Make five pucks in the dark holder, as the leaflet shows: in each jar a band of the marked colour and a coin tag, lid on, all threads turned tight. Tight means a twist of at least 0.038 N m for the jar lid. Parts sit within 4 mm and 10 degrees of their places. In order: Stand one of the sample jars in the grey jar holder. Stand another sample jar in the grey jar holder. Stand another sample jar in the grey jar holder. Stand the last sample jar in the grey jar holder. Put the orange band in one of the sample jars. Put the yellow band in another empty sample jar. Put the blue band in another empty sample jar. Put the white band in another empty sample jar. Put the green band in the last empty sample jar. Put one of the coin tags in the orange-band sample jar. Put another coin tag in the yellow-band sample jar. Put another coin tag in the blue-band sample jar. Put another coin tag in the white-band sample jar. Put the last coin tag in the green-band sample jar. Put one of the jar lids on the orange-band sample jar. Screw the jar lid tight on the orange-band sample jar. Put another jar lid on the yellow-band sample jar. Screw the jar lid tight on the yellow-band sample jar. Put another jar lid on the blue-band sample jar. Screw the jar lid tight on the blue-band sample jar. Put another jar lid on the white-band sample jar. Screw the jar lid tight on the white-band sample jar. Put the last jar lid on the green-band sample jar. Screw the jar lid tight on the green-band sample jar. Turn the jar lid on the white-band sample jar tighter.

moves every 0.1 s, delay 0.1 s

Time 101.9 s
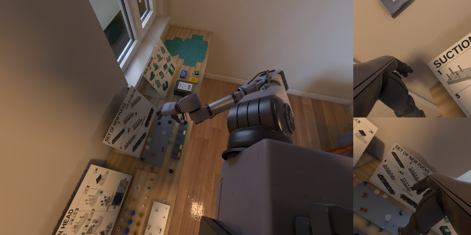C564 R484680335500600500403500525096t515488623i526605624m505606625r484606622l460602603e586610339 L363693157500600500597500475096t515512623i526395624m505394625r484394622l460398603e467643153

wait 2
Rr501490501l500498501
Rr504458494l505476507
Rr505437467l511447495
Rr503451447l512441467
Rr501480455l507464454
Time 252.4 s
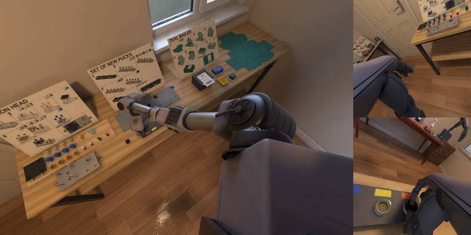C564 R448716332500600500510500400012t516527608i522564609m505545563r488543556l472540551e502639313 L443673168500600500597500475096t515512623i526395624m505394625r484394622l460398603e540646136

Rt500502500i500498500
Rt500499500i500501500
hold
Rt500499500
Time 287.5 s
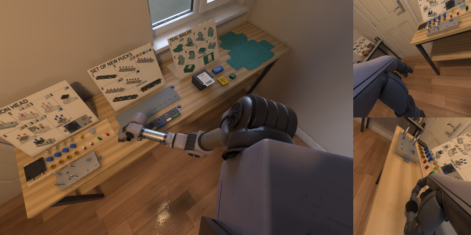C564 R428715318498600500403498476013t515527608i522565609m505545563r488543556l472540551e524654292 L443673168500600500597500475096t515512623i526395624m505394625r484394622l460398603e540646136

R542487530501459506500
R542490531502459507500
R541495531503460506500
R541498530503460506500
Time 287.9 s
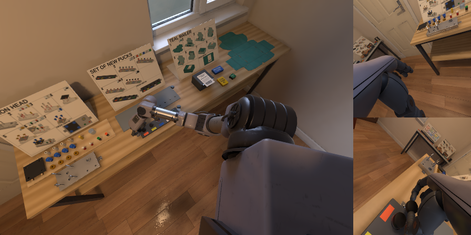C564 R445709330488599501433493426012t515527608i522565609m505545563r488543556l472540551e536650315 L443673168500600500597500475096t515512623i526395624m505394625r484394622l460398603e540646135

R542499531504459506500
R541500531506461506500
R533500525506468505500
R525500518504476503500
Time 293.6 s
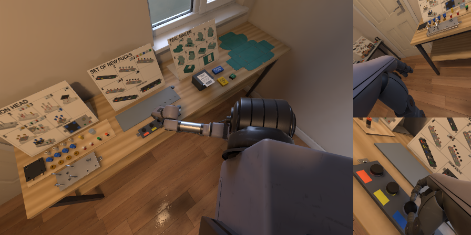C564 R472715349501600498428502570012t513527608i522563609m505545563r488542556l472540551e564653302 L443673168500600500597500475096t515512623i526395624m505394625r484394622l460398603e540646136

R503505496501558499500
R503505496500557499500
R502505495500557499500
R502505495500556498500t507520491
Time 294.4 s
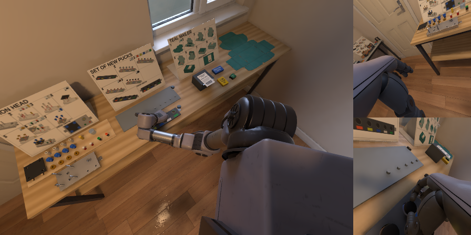C564 R473715348498600499562502578012t514527608i522564610m505545562r488543556l472540550e531656291 L443673168500600500597500475096t515512623i526395624m505394625r484394622l460398603e540646136

Rt500498500i500501500
Rt500498500i500502500
Rt500496500i500504500
Rt500498500i500504500
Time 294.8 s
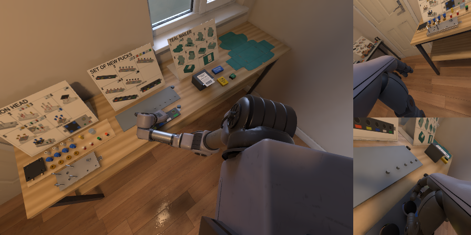C564 R473715348499600499562502578015t513525608i523565610m505545562r488543556l472540550e530656292 L443673168500600500597500475096t515512623i526395624m505394625r484394622l460398603e540646136

R500499501500485500500m500499503r500499502l500499502
R500498502499462500500t501501500m500499506r500498506l500499504
R501499501499448500500t502501500r500498508l500499505
R501499502500444500500m500500506l500499505
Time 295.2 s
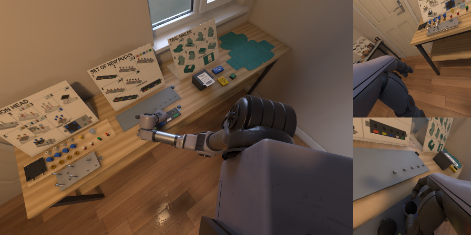C564 R473715349500600498539502592019t513523608i523569610m505544565r488541558l472539553e537657290 L443673168500600500597500475096t515512623i526395624m505394625r484394622l460398603e540646136

R499499502501443501500m500500506r500499504l500499504
R499499502500443501500m500499505l500499503
R499499501500442501500r500500502l500499502
R499499501500443501500m500500501
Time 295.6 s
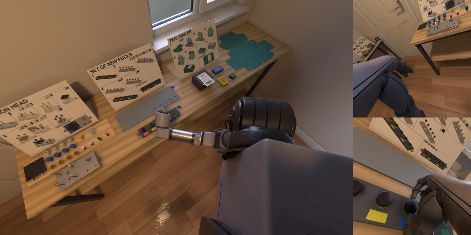C564 R473715349503600498455503589018t515523608i523569610m505544573r489540565l473538558e557655295 L443673168500600500597500475096t515512623i526395624m505394625r484394622l460398603e540646135

R498499500499443501500
R498499501499447501500
R498499501499447501500
R499499500499448500500
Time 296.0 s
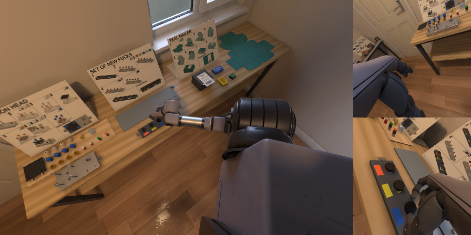C564 R472714349503600501403503526018t515523608i523569610m505544574r489540566l473538559e567648313 L443673168500600500597500475096t515512623i526395624m505394625r484394622l460398603e540646135

R498499499499448500500
R498500499498445500500
R498499498498443500500
R499499498498443500500
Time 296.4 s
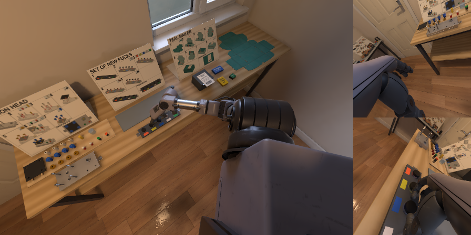C564 R472715349503600503414504448018t515523608i523569610m505544574r489540566l473538559e558642328 L443673168500600500597500475096t515512623i526395624m505394625r484394622l460398603e540646136

R499501497498442500500
R499500498499442499500
R500499498499449499500t501502500i500498500
R500498498499471499500t501505500i500495500
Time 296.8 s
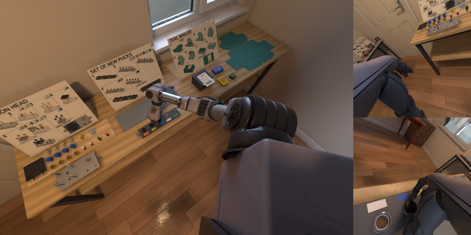C564 R471715348499600503483503401018t515523608i523569610m505544574r489540566l473538559e534643327 L443673168500600500597500475096t515512623i526395624m505394625r484394622l460398603e540646136

R501499499500490498500t500504500
R501500500t500498500i500495500
Rt500499499i500499499
Rt501508497i499492496m500500498r500500498l500500499
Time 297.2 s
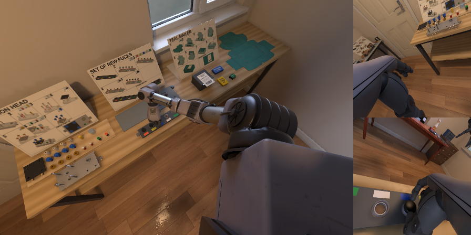C564 R471715348500600502509502400013t515525609i523565610m505544574r489540566l473538559e525643324 L443673168500600500597500475096t515512623i526395624m505394625r484394622l460398603e540646136

Rt502518493i499487492m500500497r500500497l500500497
Rt503520492i499484491m500500497r500500497
R500501500500507500500m500500497r500500497l500500498
R501503500500529500500t503521491i498481490m500500497r500500497l500500498
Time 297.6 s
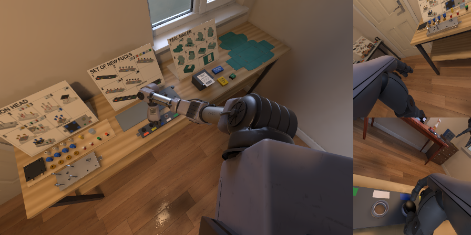C564 R471715348500600502509502400012t515527608i522564609m505544571r489540563l473538557e525643324 L443673168500600500597500475096t515512623i526395624m505394625r484394622l460398603e540646136

R502504500500549501500m500500497r500500497l500500498
R502505500500555501500m500500497r500500497l500500498
R503505500500557500500
R503506500500557501500m500500497r500501497l500501498
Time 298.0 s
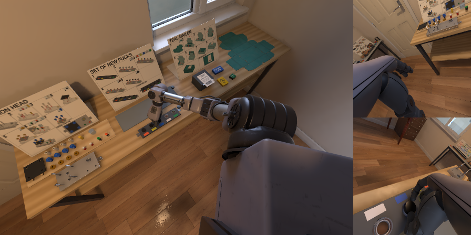C563 R471710351502600503450503413012t514527608i522564609m505544567r489540560l473538554e544638331 L443668171500600500597500475096t515512623i526395624m505394625r484394622l460398603e540641138

R504506499500557501500
R504507498500556501500t505521491m500500497l500501498
R504507498500552501500m500501498r500501499
R505507498501552501500
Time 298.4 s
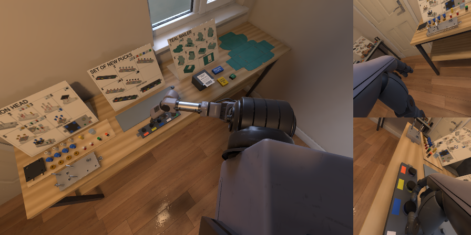C564 R472715349504600500402504481012t513527608i522564609m505544564r488541557l473539552e564643323 L443673168500600500597500475096t515512623i526395624m505394625r484394622l460398603e540646135

R505507497501553501500t504520491r500502499l500501499
R505507496501553500500
R504507496500555500500
R504507496500558499500
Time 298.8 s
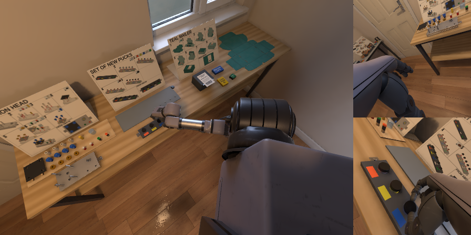C564 R472715349502600498417502556012t513527608i522564609m505545563r488543556l472540551e566651305 L443673168500600500597500475096t515512623i526395624m505394625r484394622l460398603e540646136

R504507496501559499500
R504507495501558499500
R504507495500558499500
R503507495500558498500
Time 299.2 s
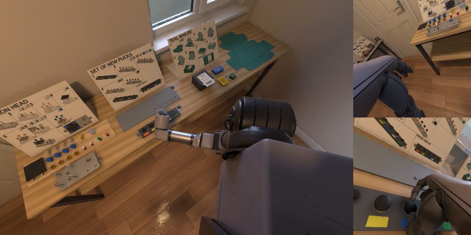C564 R473716349499600498489502599012t512527607i522564609m505545563r488543555l472540551e551657291 L443673168500600500597500475096t515512623i526395624m505394625r484394622l460398603e540646136

R502506495499556498500
R502506495500538498500
R502506496500516498500
R503506496
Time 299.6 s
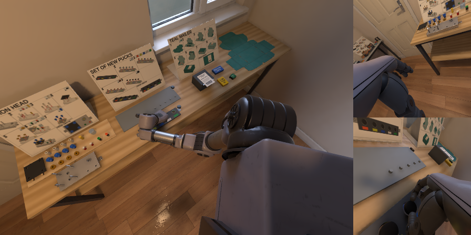C564 R473716348498600499560502580012t512527607i522564609m505545563r488543555l472540551e532656291 L443673168500600500597500475096t515512623i526395624m505394625r484394622l460398603e540646136

R503506497499501499500
hold
hold
R502504497
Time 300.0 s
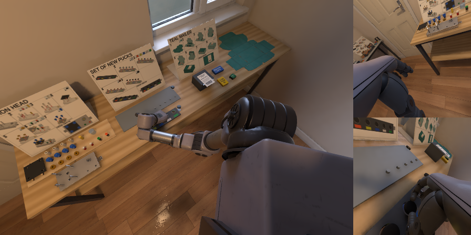C564 R473716348498600499562502578012t512527607i522564609m505545563r488543555l472540551e531656291 L443673168500600500597500475096t515512623i526395624m505394625r484394622l460398603e540646136

R500502499t505517494i499483491l500501500
R500501499t502507498i500492497
R500500499t500500499i500500499l500499500
Rt500499500i500501500l500499500
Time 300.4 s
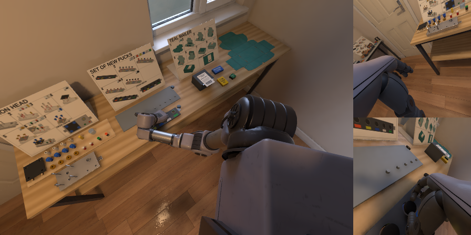C564 R473715348498600499563502578012t513527608i522564610m505545563r488543555l472540551e530656291 L443673168500600500597500475096t515512623i526395624m505394625r484394622l460398603e540646136

R499500500i500501500
Rt500498500i500501500
Rt499497500i500502500
Rt500497500i501504500
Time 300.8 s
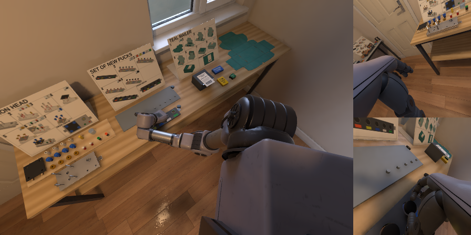C564 R473715348499600499563502578014t512526608i523565609m505545563r488543555l472539551e530656292 L443673168500600500597500475096t515512623i526395624m505394625r484394622l460398603e540646136

R500499500
R500496500t501499500i500503500m500499504r500498504l500499503
R500493501t502500500i500501500m500498507r500499505l500499504
R504493511499496501500m500498507r500499505l500499506
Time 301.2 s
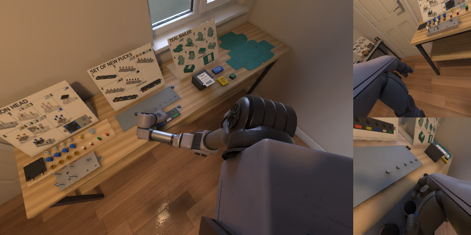C564 R473714348499600499562502578019t513523608i523569609m505544564r488543556l472539551e530656292 L443673168500600500597500475096t515512623i526395624m505394625r484394622l460398603e540646136

R508495524499490502500t502500501m500500506r500499505l500499505
R514496539499483503500m500501504r500499505l500499504
R516497549499479504500m500501503r500499504
R518498554499477505500r500499502
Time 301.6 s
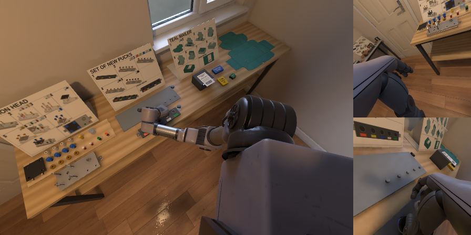C564 R476712358496600497550505586018t515523608i523570609m505543572r489541564l473538558e538655299 L443673168500600500597500475096t515512623i526395624m505394625r484394622l460398603e540646135

R518498556500476505500
R518499555500476506500
R518500555500476506500
R518500555500477506500
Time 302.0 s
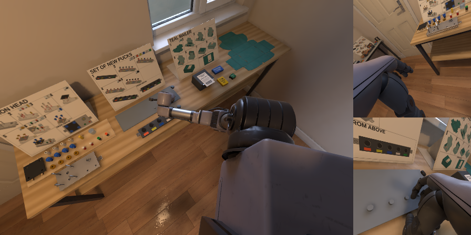C564 R484712382491599493516508598019t515523609i523570609m505544574r489540566l473537559e554647319 L443673168500600500597500475096t515512623i526395624m505394625r484394622l460398603e540646135

R518501556501476507500
R518502554501477507500
R518505553501477507500
R515507546502481506500
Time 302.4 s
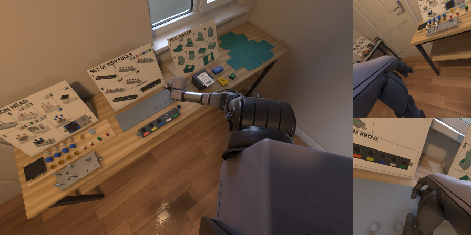C564 R491712405485598489480508598019t515523609i523570609m505544574r489540566l473537559e561635335 L443673168500600500597500475096t515512623i526395624m505394625r484394622l460398603e540646135

R512510537503486505500
R508510523502491503500
R503504510
hold
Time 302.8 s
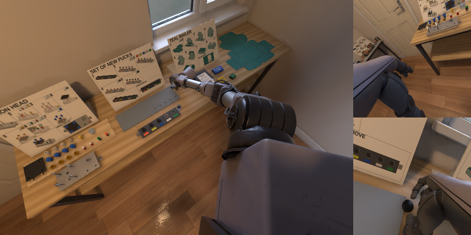C564 R496716421481597487457503590019t515523609i523570609m505544574r489540566l473537559e551631341 L443673168500600500597500475096t515512623i526395624m505394625r484394622l460398603e540646136

hold
R500501500500500500500
hold
R500500500
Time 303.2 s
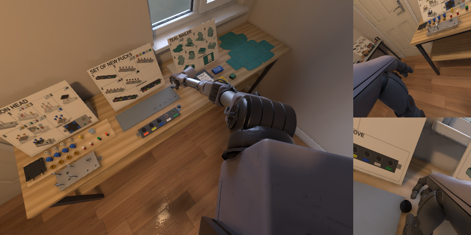C564 R496716422481597487457503590019t515523609i523570609m505544574r489540566l473537559e550631342 L443673168500600500597500475096t515512623i526395624m505394625r484394622l460398603e540646136

R498501501499500500500
R494504502497500501500
R492506501496500501500
R494508499
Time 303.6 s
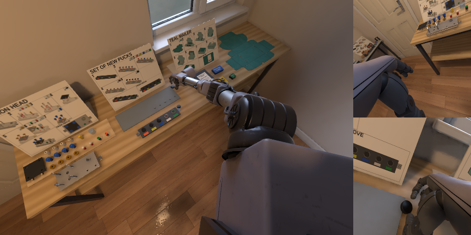C564 R495717422480597485457505590019t515523609i523570609m505544574r489540566l473537559e546631342 L443673168500600500597500475096t515512623i526395624m505394625r484394622l460398603e540646136

R497509498
R499506498
hold
R500501500
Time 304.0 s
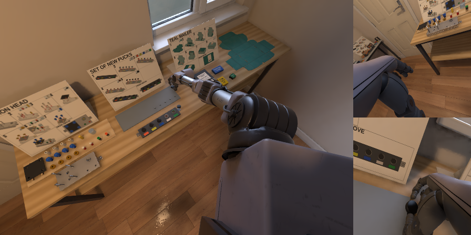C564 R493720422480596483457506590019t515523609i523570609m505544574r489540566l473537559e538630343 L443673168500600500597500475096t515512623i526395624m505394625r484394622l460398603e540646136

hold
Rt501503500i500497500
Rt501505500i500495500
R500500500
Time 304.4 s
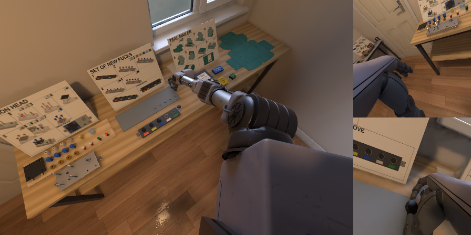C564 R493720422480597483457506590018t515523609i523569609m505544574r489540566l473537559e538630343 L443673168500600500597500475096t515512623i526395624m505394625r484394622l460398603e540646136

Ri499495500
Rt500499499i500498499
Rt501502498i500496498m500500498r500500498l500501499
Rt501504498i500496498m500500497r500500497l500500497
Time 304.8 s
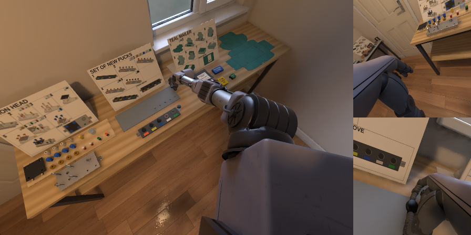C564 R493720422480597483457506590014t515526609i523565610m505544574r489540566l473537559e538630343 L443673168500600500597500475096t515512623i526395624m505394625r484394622l460398603e540646136

Rt500502499i500499499m500500497r500500497
Rt500504499i500497499m500500497r500500497l500500498
Ri500496499m500500497r500500497l500500498
Rm500500497r500500497l500500498
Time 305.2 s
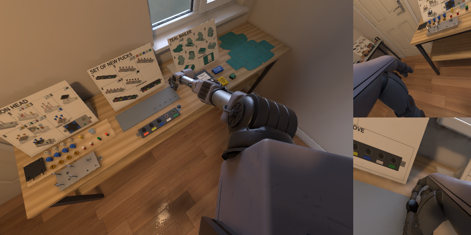C564 R493720422480597483457506590013t515526608i523565609m505544570r489540562l473538556e538630343 L443673168500600500597500475096t515512623i526395624m505394625r484394622l460398603e540646136

hold
Rt501503500m500500497r500501498l500501499
hold
hold
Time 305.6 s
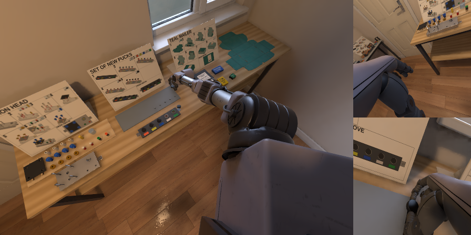C564 R493720422480597483457506590012t515526608i522565609m505544567r489540559l473538554e538630343 L443673168500600500597500475096t515512623i526395624m505394625r484394622l460398603e540646136

R501496501r500501500l500501499
R501492501501498501500
R501485496503490502500
R498481488505479504500
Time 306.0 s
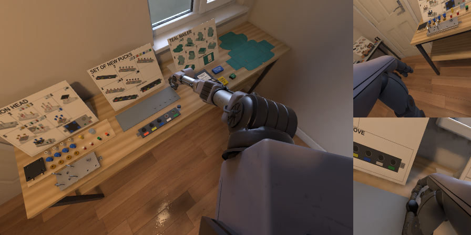C564 R494718422480597484456506589013t515526608i522564609m505544565r488542558l473539553e541630343 L443673168500600500597500475096t515512623i526395624m505394625r484394622l460398603e540646136

R493481473508468506500t501504499m500501500
R487484459510460507500t501505498i500496498m500501499r500501499l500500499
R485489447511457507500t501506498i500495498m500501498r500501498l500501499
R482491441511456507500t501507498i500494498l500501499
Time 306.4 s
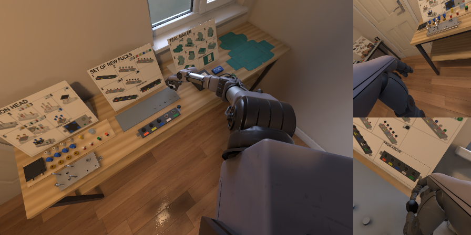C564 R491711411480597486422492562013t515526608i522564609m505545565r488542558l472539553e559625346 L443673168500600500597500475096t515512623i526395624m505394625r484394622l460398603e540646135

R482495439511457507500t501507498i500493497l500501499
R482498439510458507500t501508498i500492497m500500499
R483499439510458505500
R483500440511457505500t501509497i499492497
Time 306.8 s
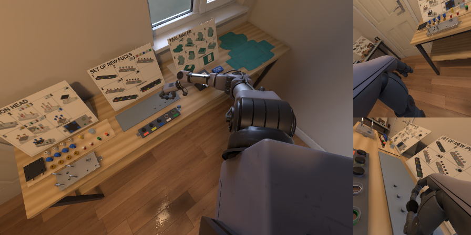C564 R483709385478597491402478499012t515527608i522564609m505545563r488543556l472540551e565622346 L443673168500600500597500475096t515512623i526395624m505394625r484394622l460398603e540646136

R486500446511456505500
R490499453511455504500
R495499465512456503500
R499500475512456503500
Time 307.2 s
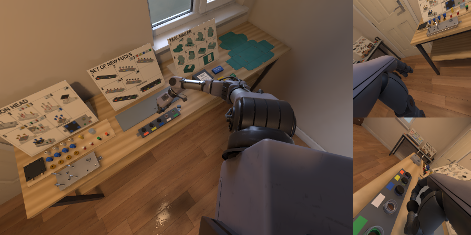C564 R477709361477597494427479436012t514527608i522564609m505545563r488543556l472540551e562628342 L443673168500600500597500475096t515512623i526395624m505394625r484394622l460398603e540646136

R504500487512455503500
R508500498512456502500
R509500505511464501500
R508500506508474500500
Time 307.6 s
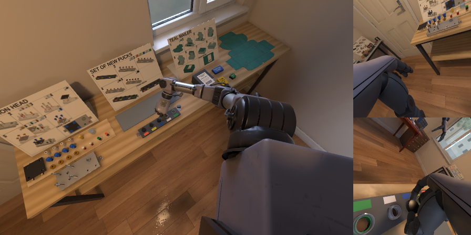C564 R479709355476597497484493402012t514527608i522564610m505545563r488543556l472540551e552634339 L443673168500600500597500475096t515512623i526395624m505394625r484394622l460398603e540646136

R505500504504485499500
R501500502501495499500
Rt502505499i499494498r500500499
Rt502503499i500496498
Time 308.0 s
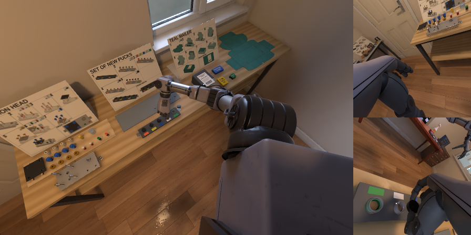C564 R481709357476597498509500400012t514527608i522564610m505545563r488543556l472540551e548635337 L443673168500600500597500475096t515512623i526395624m505394625r484394622l460398603e540646136

R501501499502500498500m500500501r500500501
R505509499512502485500m500500502l500499501
R508517498521505474500t501504499r500499502
R504514497516504481500t501505499i500495498
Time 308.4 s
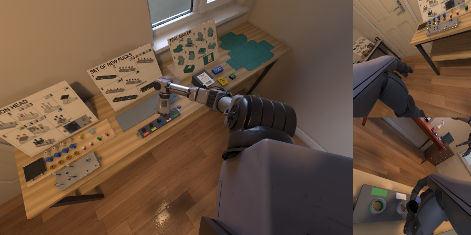C564 R483711357486599505508507401013t515527608i522564609m505545564r488543557l472540551e546638335 L443673168500600500597500475096t515512623i526395624m505394625r484394622l460398603e540646136

R500508499t501506499i499494498m500500499r500500499
R499504502t501505499i500495498l500501499
R497504500501500498500t501504499
R496504499501500493500i500496498m500500501r500500501l500500501
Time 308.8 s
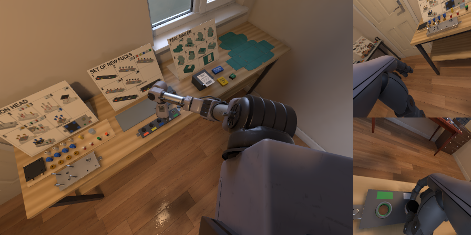C564 R484715357503598519507519402013t515526609i522564609m505545564r488542557l472540552e541643328 L443673168500600500597500475096t515512623i526395624m505394625r484394622l460398603e540646136

R497502500501500488500l500499501
R499502500501500485500t501506498i500496499
R500503499501500485500t501507498i500495499m500500499l500500499
R500502499501500490500i500494499r500500499
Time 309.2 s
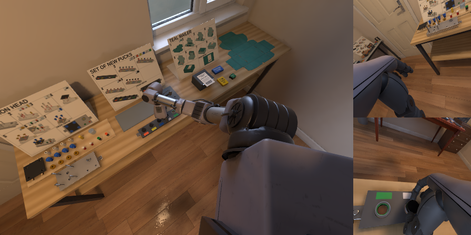C564 R484716357518596520510519402013t515526609i522563608m505545565r488542557l472539552e529644324 L443673168500600500597500475096t515512623i526395624m505394625r484394622l460398603e540646136

R500502499t501509497
Ri499493498m500500499
Rt501510496r500501499
hold
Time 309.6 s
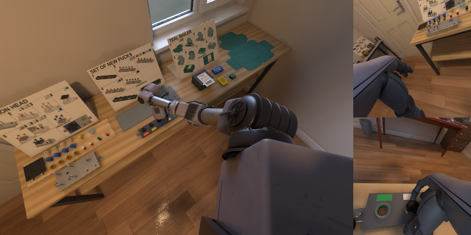C564 R484716357526594521512518402013t515526609i522563608m505545563r488542557l472540551e523643322 L443673168500600500597500475096t515512623i526395624m505394625r484394622l460398603e540646136

Rt501508498i499495499
Rt501502500i500498500r500499500
Rt500499500i500500501r500499501
Ri500501500
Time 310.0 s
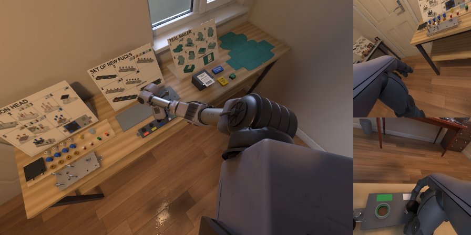C564 R484716357526594521512518402013t515526609i522563608m505545563r488543556l472540551e523643322 L443673168500600500597500475096t515512623i526395624m505394625r484394622l460398603e540646136

Rt500499499
Ri500502500
Rt500497500i500504501
Rt500496500i500504501
